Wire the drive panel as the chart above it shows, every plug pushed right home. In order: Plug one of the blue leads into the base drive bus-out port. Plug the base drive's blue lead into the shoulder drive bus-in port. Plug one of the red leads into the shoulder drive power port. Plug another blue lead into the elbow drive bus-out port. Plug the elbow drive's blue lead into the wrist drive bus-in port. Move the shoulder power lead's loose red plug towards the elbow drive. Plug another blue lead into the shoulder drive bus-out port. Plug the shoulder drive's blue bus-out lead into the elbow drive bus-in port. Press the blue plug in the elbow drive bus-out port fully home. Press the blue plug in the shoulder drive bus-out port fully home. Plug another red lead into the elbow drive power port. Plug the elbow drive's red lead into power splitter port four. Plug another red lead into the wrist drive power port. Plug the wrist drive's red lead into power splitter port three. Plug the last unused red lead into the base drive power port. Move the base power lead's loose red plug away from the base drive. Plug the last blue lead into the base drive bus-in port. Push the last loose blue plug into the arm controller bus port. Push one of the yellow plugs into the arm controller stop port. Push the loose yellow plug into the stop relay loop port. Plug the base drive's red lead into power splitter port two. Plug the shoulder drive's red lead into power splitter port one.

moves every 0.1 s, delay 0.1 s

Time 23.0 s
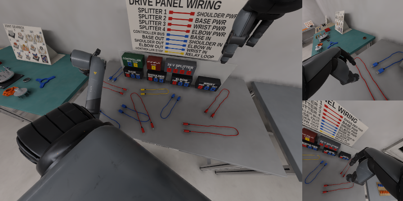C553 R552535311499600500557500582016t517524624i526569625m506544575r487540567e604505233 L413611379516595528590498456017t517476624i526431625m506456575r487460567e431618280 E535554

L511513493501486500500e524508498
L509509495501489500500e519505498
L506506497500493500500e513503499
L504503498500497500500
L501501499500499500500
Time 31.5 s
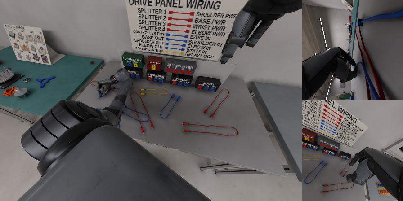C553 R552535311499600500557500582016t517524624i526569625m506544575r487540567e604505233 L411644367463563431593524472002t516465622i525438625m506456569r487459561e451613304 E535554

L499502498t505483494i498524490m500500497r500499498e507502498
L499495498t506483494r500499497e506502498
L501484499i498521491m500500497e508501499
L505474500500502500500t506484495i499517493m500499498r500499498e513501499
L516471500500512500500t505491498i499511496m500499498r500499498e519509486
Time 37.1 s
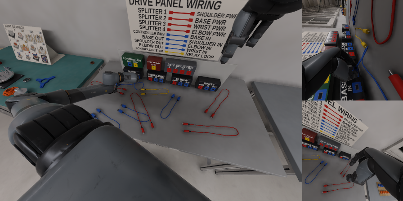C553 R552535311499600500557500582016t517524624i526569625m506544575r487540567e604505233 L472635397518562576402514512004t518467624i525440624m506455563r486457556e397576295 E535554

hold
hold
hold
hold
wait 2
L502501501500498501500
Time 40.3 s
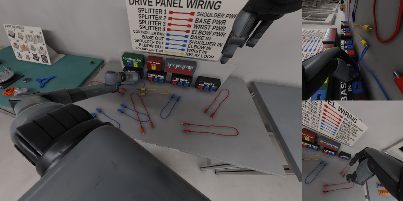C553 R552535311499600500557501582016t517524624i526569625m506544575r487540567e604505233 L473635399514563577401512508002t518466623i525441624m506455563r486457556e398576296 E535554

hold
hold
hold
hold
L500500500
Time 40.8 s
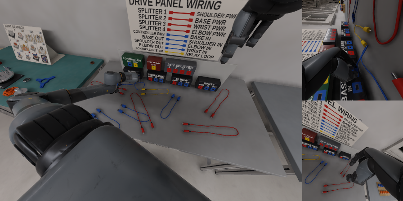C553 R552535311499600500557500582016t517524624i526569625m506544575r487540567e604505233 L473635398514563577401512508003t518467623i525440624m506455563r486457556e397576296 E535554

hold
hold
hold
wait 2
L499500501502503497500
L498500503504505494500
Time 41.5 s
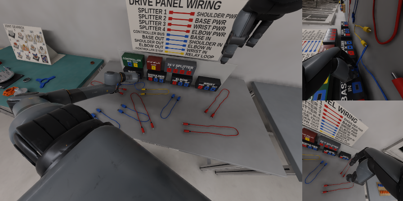C553 R552535311499600500557500582016t517524624i526569625m506544575r487540567e604505233 L473635398514563577401512508003t518467623i525440624m506455563r486457556e397576296 E535554

L499500506504504495500t502490497i499510496
L501499508t501491498i499509497
L501499506500500500500
Lt502490497i499509497
Lt502487496i499511496
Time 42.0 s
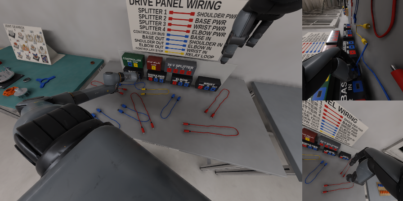C553 R552535311499600500557500582016t517524624i526569625m506544575r487540567e604505233 L473635400522558578403518514003t518467623i525440624m506455563r486457556e399581295 E535554

Lt503485495i499513495
Lt503483494i499516494
Lt503477491i498521490m500500501
L502501504t505465483i497533481r500501501
L503502507t507460478i497538476
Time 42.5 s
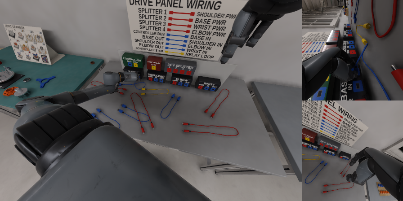C553 R552535311499600500557500582016t517524624i526569625m506544575r487540567e604505233 L473635401522559578403518514002t517466623i525441624m506455563r486457556e399581295 E535554

L504502511
L504502514t508459477i497537476r500499500
L504501515r500499499
L504502516
R502502505 L504502515
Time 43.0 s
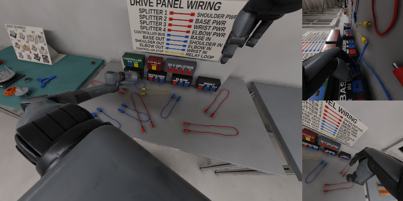C553 R552535311499600501557500582016t517524624i526569625m506544575r487540567e605505235 L474635403522559578403518514000t516465623i525442623m506455564r486457557e401582299 E535554

R502502505 L504502513
hold
hold
hold
hold
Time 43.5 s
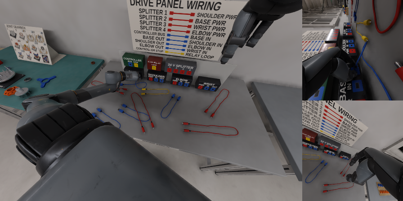C553 R552535311499600501557500582016t517524624i526569625m506544575r487540567e605505234 L474635404522559578403518514000t516465623i525442623m506455564r486457556e402582300 E535554

L503502512
hold
hold
L502502512
hold
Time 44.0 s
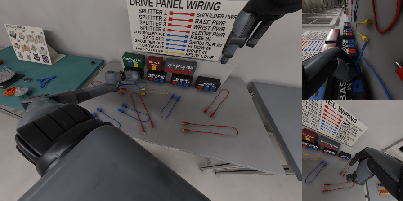C553 R552535311499600501557500582016t517524624i526569625m506544575r487540567e605505235 L474635404521559578403518513000t516465623i525442624m506455564r486457556e402582300 E535554

L503501511t505469485i497529484
L502501505t501489496i499511496
L501500500t500501500i500499500
R501501504 L500500499
L500500498t501500500i500498500
L499497496t500501500i500498500
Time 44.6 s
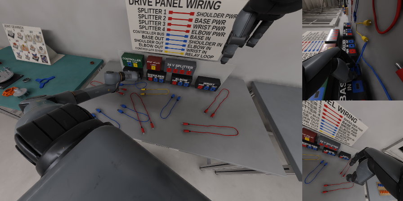C553 R552535311499600500557501582016t517524624i526569625m506544575r487540567e604505233 L473635402521559578402518513005t515468623i525440624m506455564r486457556e400581296 E535554

R499500500 L498493493t501502499i501497500
R499500500 L497489490i500498500
L497487486500498500500t500504500i500497500m500500502r500501502
L496490478500487500500t500506501i500496501m500501505r500501505
L494494470499476500500t501505501i501496501m500502507r500501505
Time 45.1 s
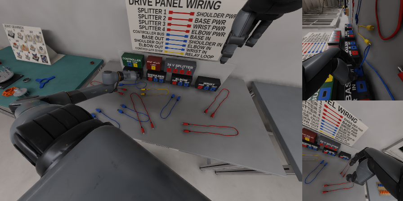C553 R552535311499600500558501582016t517524624i526569625m506544575r487540567e604505233 L472631398521559578402518513009t516471622i525437624m506455564r486457557e397578293 E535554

L491495469499469500500i500497501m500501507r500501505
L489495473500466500500i500498500m500500505r500501505
R501500499 L486496478500465499500m500499504r500501504e509529469
L483498483499465499500i500499500r500501503e514529478
R501500501 L480499489499465499500
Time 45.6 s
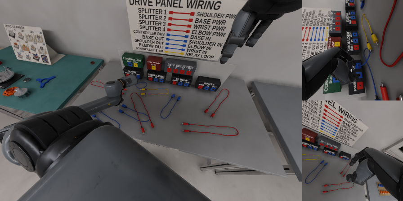C553 R552535311499600500557500582016t517524624i526569625m506544575r487540567e604505233 L465628384478560577410518460015t517476623i525432625m506456574r487459565e395588273 E535554

L478499494499465500500
L476500498499465500500
R500500500 L476500502500465499500
L475502507500465499500
L476504513499465499500e538525529
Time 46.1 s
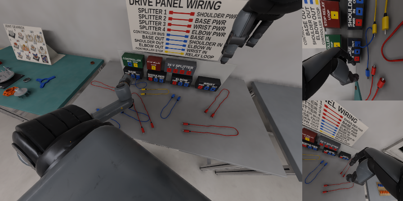C553 R552535311499600500557500582016t517524624i526569625m506544575r487540567e604505233 L452628379437562548452518414016t517476623i525432625m506456575r487460566e409605271 E535554

L482506523499465499500e543520542
L490508531499467499500
L499508532500476500500
L504506527500486500500
L504503515500494500500
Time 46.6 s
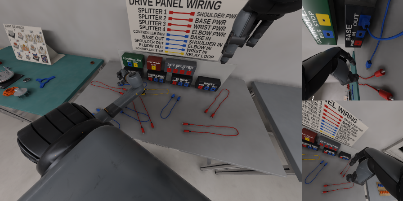C553 R552535311499600500558500582016t517524624i526569625m506544575r487540567e604505233 L443631389423563505508518402016t517476623i525432625m506456575r487460566e430614290 E535554

hold
L500500500
hold
L500502501
L499510500502499500500t501496499i500504499m500500499
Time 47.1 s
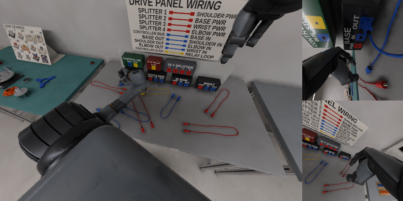C553 R552535311499600500557500582016t517524624i526569625m506544575r487540567e604505233 L444632393422563501513518402016t517476623i525432625m506456575r487460566e435614295 E535554

L498519499504499499500t500499500i500501500m500501500
L498523498504499499500t501496500i500503500
L499522499504499499500t500492499i499507499m500500497r500500497
L499518500t500501500i500499500m500499500r500500501
L500513500m500500501r500500501
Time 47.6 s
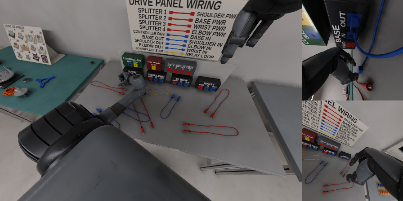C553 R552535311499600500557500582016t517524624i526569625m506544575r487540567e604505233 L444641393423564503515523404009t517471623i525436624m506457574r487460566e435615293 E535554

L500507500t500505501m500500502
hold
Lt502504501
Lt502501501i500502500
Lt501498501i499504500
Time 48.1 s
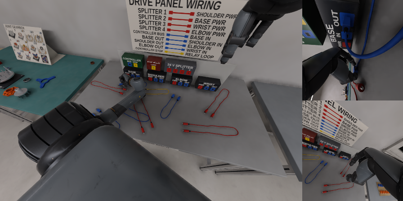C553 R552535311499600500557500582016t517524624i526569625m506544575r487540567e604505233 L443644393423564504515524404011t515471623i525433625m506456575r487460567e435615292 E535554

hold
Lt502497500i500504500
Lt502496500i500504500
Lt502496500i500504500
Li500504500
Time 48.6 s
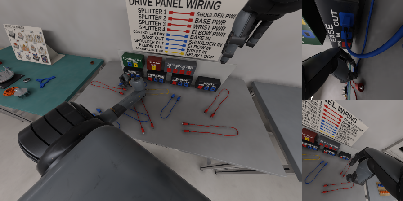C553 R552535311499600500557500582016t517524624i526569625m506544575r487540567e604505233 L443644393423564504515524404005t515468623i525439625m506456575r487460567e435615292 E535554

L500502500t502498499i500502499
Lt502494498i499507497m500500498r500500498
Lt503489497i499511496m500500497r500500497
Lt503488497i499511496m500500497r500500497
Lm500500497r500500497
Li499511496m500500497r500500497
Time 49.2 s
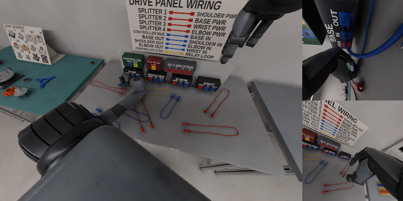C553 R552535311499600500557500582016t517524624i526569625m506544575r487540567e604505233 L443644393423564504515524404002t515466623i525441624m506456572r487460564e436615292 E535554

Lm500500497r500500497
Lm500500497r500500497
Lt504486496i499514495m500500497r500500497
L500499500t504481493i498519492m500500497r500499498
L499495499m500500497r500499498
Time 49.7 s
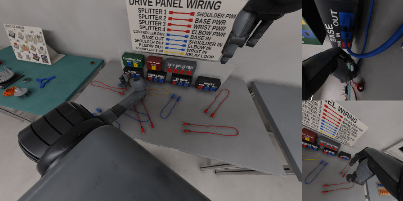C553 R552535311499600500557500582016t517524624i526569625m506544575r487540567e604505233 L443644393423564504515524404002t515466623i525441624m506456567r487460559e435615292 E535554

L498486491t504483494i498517493m500500497
L499477482500501500500t505490497i499511496m500499498r500499499
L508471473500509500500t505493498i499508497e478498479
L519470468501519500500t505490497i499511496r500499499
L531479471501528500500t504487496i499513495
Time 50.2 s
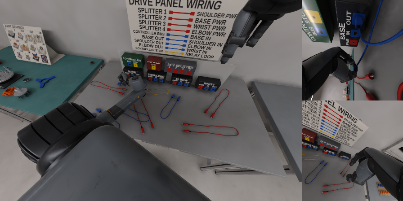C553 R552535311499600500557501582016t517524624i526569625m506544575r487540567e604505233 L444635386424564508510524403002t515466623i525441624m506455563r487458557e430615286 E535554

L540490477501533500500t504484495i499515494
L543497482501536500500t504482494i499517493
L542501485500537500500t504480493i498519492e465478484
L541502487500537500500t505480493e465474491
L539502487500537499500i498520492e468471495
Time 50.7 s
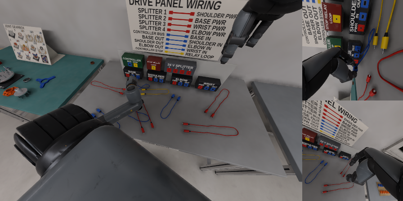C553 R552535311499600500557501582016t517524624i526569625m506544575r487540567e604505233 L465630376442564550454525415001t514466623i525441624m506455563r486458556e413608273 E535554

L538502487500537498500e471470499
L539502488500537498500e476470506
L541502489500538498500
L542503493500538499500
L543505504499536499500
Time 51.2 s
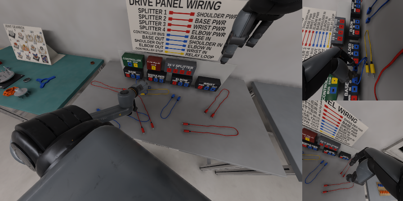C553 R552535311499600500557500582016t517524624i526569625m506544575r487540567e604505233 L487631370487565575411527462001t514466623i525442625m506455563r486458556e399594275 E535554

L541507518499533499500
L530507530499524499500
L519507536499513499500
L511505533
L506503525
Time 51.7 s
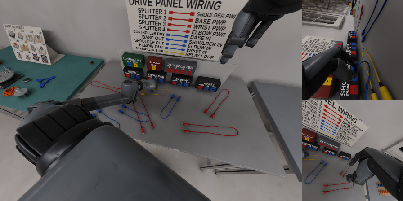C553 R552535311499600500558500582016t517524624i526569625m506544575r487540567e604505233 L506634380524565572404527507001t513466623i525442625m506455563r486458556e403587296 E535554

L503501513
L501500504t507483494i499517492
Lt507489497i499510496r500499500
Lt506492498i499508497
hold
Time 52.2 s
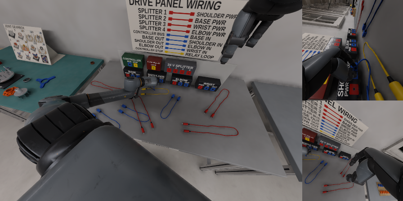C553 R552535311499600500557500582016t517524624i526569625m506544575r487540567e604505233 L508635387525565571404528508002t514466623i525441625m506455563r486457556e407587302 E535554

L500500500500501500500
hold
hold
hold
hold
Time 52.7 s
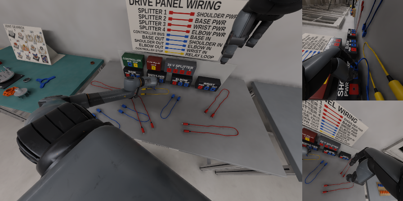C553 R552535311499600500557500582016t517524624i526569625m506544575r487540567e604505233 L508635387526565571404528509003t516467623i525441625m506455563r486457556e407587302 E535554

hold
hold
L500500504501502502500
L500500508502504504500t502491498
L501500508
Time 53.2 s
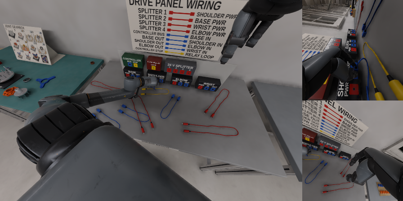C553 R552535311499600500557500582016t517524624i526569625m506544575r487540567e604505233 L508635387526565571404527510003t517467623i525441625m506455563r486457556e407586303 E535554

L501501506500501501500
L501500505
L501499506
L501499506t502488496i499510496
Lt502485495i499513495
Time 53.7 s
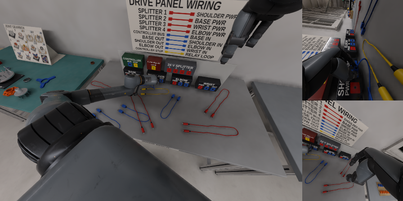C553 R552535311499600500557500582016t517524624i526569625m506544575r487540567e604505233 L508635391526565571404524513003t516467624i525441625m506455563r486457556e409584307 E535554

Lt501487496i499510496
Lt502486496i499512496
Lt503484495i499514495
Lt504482494i499516494
Lt505481493i499518492
